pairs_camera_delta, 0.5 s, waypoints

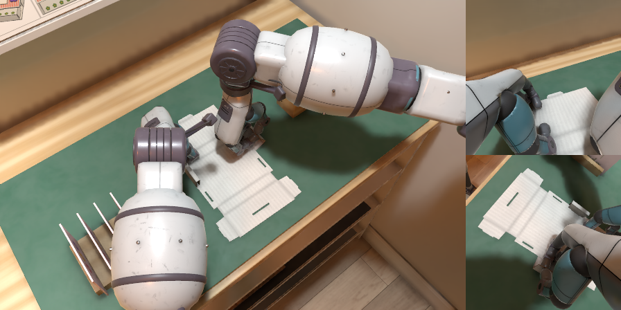R 54 -49 917, 49 14 86, -64 73 25, 0, tips 24 49 133, 29 67 135, 9 56 78. L -119 -31 937, 27 30 91, 63 66 -41, 20, tips 26 -30 131, 25 -87 134, 9 -54 91. Base. Camera 1579, -2 -54 -84

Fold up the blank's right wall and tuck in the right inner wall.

R: position x=+1 y=+0 z=+3 rotation rx=+0.6 ry=+0.6 rz=-1.0 thumb thumb_x=+4 thumb_y=+15 thumb_z=-9 index index_x=+0 index_y=-14 index_z=-8 middle middle_x=+0 middle_y=+0 middle_z=+0 | L: position x=+0 y=+6 z=+8 rotation rx=+0.0 ry=-0.2 rz=+0.1 grip=+2 thumb thumb_x=-2 thumb_y=+1 thumb_z=+2 index index_x=-1 index_y=-1 index_z=+1 middle middle_x=+0 middle_y=+0 middle_z=+0
